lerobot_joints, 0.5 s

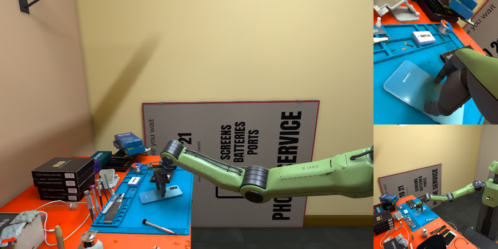R joints 48 41 57 -85 47, 581 -603 26, 2 0 -100, 30 -95 1, 25, tips 15 19 125, 15 75 126, 6 44 74, -10 40 66. Torso joints 501. Camera 561 182 491, -11 -96 -25, -99 12 -2
{"j1.pos": 48.4, "j2.pos": 40.5, "j3.pos": 56.9, "j4.pos": -84.5, "j5.pos": 47.0, "grip.pos": 26, "thumb_x.pos": 14.9, "thumb_y.pos": 19.0, "thumb_z.pos": 124.8, "index_x.pos": 15.0, "index_y.pos": 74.9, "index_z.pos": 125.6, "middle_x.pos": 6.1, "middle_y.pos": 43.5, "middle_z.pos": 74.3, "ring_x.pos": -10.1, "ring_y.pos": 40.3, "ring_z.pos": 66.3, "t1.pos": 501.3}

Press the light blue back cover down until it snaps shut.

{"j1.pos": 51.3, "j2.pos": 41.3, "j3.pos": 59.2, "j4.pos": -88.9, "j5.pos": 45.0, "grip.pos": 75, "thumb_x.pos": 15.4, "thumb_y.pos": -12.3, "thumb_z.pos": 123.1, "index_x.pos": 15.3, "index_y.pos": 105.9, "index_z.pos": 123.8, "middle_x.pos": 6.1, "middle_y.pos": 43.6, "middle_z.pos": 74.7, "ring_x.pos": -10.1, "ring_y.pos": 40.3, "ring_z.pos": 66.4, "t1.pos": 501.5}
